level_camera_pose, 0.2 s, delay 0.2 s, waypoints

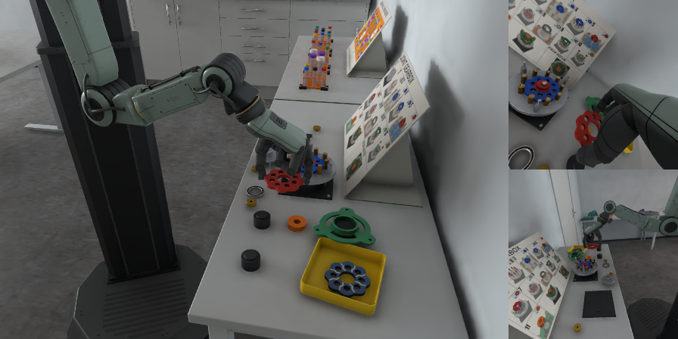R 60 483 722, -1 100 -1, 98 1 -19, 54, tips 19 7 149, 19 106 150, 8 53 77, -14 51 68. Base. Camera 603, -1 54 84, 100 2 0
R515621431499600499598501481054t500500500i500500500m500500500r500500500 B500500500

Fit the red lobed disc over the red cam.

R527617453500600500598500481040t500511500i501490501
